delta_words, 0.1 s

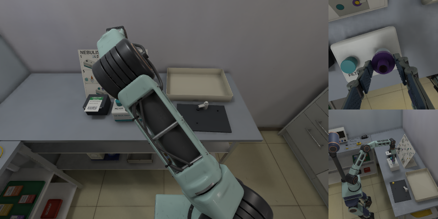R -159 515 576, 7 100 -1, 100 -7 3, 48. Head 1 49. Camera 689, 0 75 66, 100 0 0

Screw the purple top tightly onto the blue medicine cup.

R down 4 tipaway 0 close 9
